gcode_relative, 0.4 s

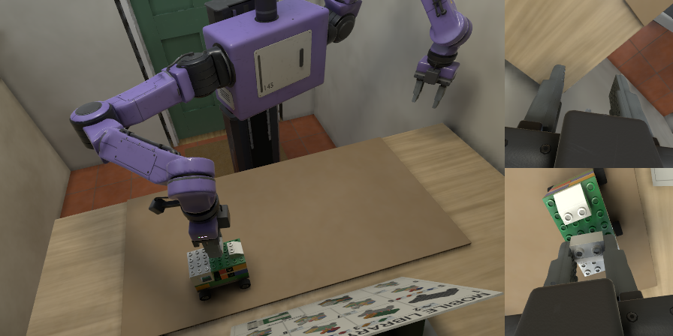R 455 -429 170, 0 0 -100, 88 -48 0, 30. L 396 328 176, 0 0 -100, -95 -30 0, 48. Base. Camera 826 -497 754, -63 31 -71, 53 84 -10

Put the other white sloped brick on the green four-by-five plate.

T1 G91 G1 X-1.2 Y4.8 Z-7.3 A0.0 B0.1 C5.7 S20.8
